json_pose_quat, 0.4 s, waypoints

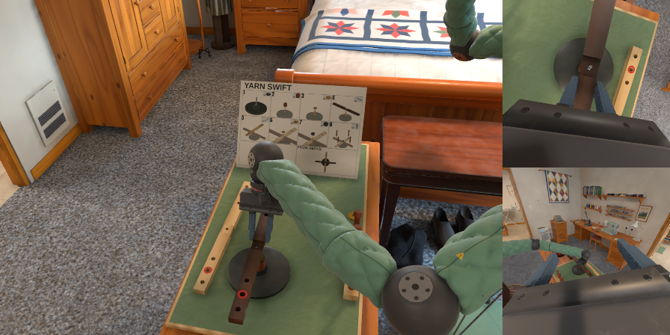R 595 -43 668, 37 93 -7, 90 -33 28, 110. L 772 492 122, -9 40 -91, 96 29 3, 31. Camera 365 1142 964, 42 -66 -62, -86 -50 -6
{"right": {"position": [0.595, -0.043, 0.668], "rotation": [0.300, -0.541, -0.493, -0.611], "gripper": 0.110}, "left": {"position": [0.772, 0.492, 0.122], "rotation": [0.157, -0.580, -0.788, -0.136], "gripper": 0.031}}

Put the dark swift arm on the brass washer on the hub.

{"right": {"rotation": [0.300, -0.541, -0.493, -0.612]}, "left": {"position": [0.772, 0.492, 0.098], "rotation": [0.158, -0.580, -0.790, -0.123], "gripper": 0.014}}
